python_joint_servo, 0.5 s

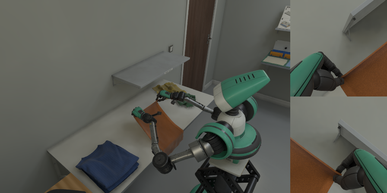R joints 39 24 -25 100 11 -46 24, 678 -137 217, 63 12 -77, 76 16 64, 0, tips 14 39 124, 17 51 126, 7 45 63, -10 43 56, -22 42 51. L joints 58 44 -55 100 10 -40 55, 677 136 219, 62 -14 -77, -75 16 -64, 0, tips 14 -40 125, 16 -53 126, 6 -45 63, -10 -43 56, -22 -41 51. Torso joints 261. Base. Camera -200 1048 1170, 55 -64 -53, -77 -64 -2
right.servo_j([0.688, 0.424, -0.445, 1.737, 0.188, -0.796, 0.424])
right.gripper.move(0.000)
right.move_thumb(0.014, 0.039, 0.124)
right.move_index(0.017, 0.051, 0.126)
right.move_middle(0.007, 0.045, 0.063)
right.move_ring(-0.010, 0.043, 0.056)
right.move_little(-0.022, 0.042, 0.051)
left.servo_j([1.017, 0.763, -0.952, 1.738, 0.183, -0.706, 0.966])
left.gripper.move(0.000)
left.move_thumb(0.014, -0.040, 0.125)
left.move_index(0.016, -0.053, 0.126)
left.move_middle(0.006, -0.045, 0.063)
left.move_ring(-0.010, -0.043, 0.056)
left.move_little(-0.022, -0.041, 0.051)
torso.move(0.261)
base.move(0.000, 0.000, 0.000)

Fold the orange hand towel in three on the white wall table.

right.servo_j([0.685, 0.427, -0.443, 1.746, 0.187, -0.799, 0.425])
right.move_thumb(0.018, 0.062, 0.115)
right.move_index(0.021, 0.027, 0.114)
right.move_ring(-0.010, 0.042, 0.056)
right.move_little(-0.021, 0.041, 0.051)
left.servo_j([1.016, 0.767, -0.950, 1.747, 0.181, -0.710, 0.968])
left.move_thumb(0.018, -0.070, 0.112)
left.move_index(0.022, -0.025, 0.112)
left.move_little(-0.021, -0.041, 0.051)
base.move(0.055, 0.002, -0.002)
